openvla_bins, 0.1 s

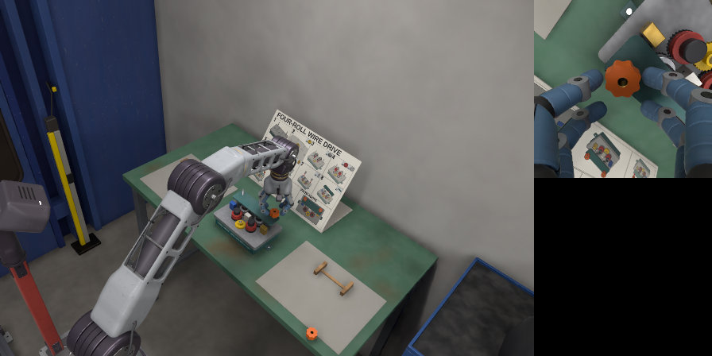R 26 105 1476, -9 75 65, -100 -4 -9, 36, tips 18 -26 147, 18 26 147, -18 26 146, -18 -25 146. Base. Camera 1156, 9 -75 -65

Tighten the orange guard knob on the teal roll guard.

128 128 128 128 128 128 51 128 128 128 128 127 128 128 128 128 128 129 128 128 128 128
